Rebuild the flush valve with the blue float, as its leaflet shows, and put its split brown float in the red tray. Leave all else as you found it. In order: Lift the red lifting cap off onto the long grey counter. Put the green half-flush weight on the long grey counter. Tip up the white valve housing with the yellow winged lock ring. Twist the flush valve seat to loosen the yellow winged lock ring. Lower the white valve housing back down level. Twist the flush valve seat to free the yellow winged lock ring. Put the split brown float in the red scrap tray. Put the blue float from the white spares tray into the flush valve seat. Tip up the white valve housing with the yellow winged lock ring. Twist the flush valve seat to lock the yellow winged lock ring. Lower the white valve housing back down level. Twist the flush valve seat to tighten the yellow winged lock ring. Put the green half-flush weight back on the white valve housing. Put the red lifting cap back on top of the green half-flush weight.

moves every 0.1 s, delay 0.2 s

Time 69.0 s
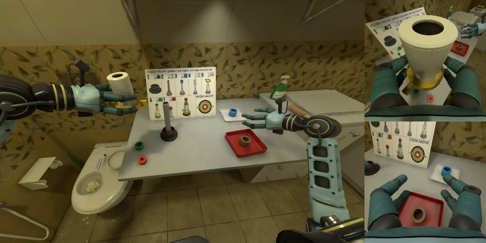C542 R584586361457544579588501548068t519458631i519542631m481542631r481458631e600609258 L458551335563541565572499431043t518531631i519472631m481457631r481544631e384572250 E489541

R512507566501507500500e496482545
R512513565501507500500e492483542
R511521561501506499500e488486538
R509532550501505499500
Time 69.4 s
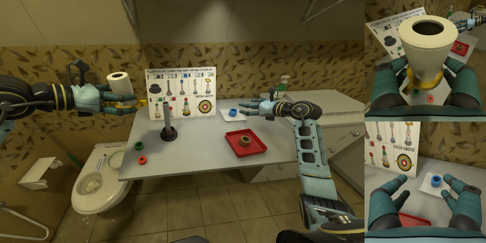C542 R588588381462544581591501542068t519458631i519542631m481542631r481458631e600603272 L458551335563542565572499431043t518531631i519472631m481457631r481544631e384572250 E489541

R506540537501504499500
R503538522
R502531511
R500520504
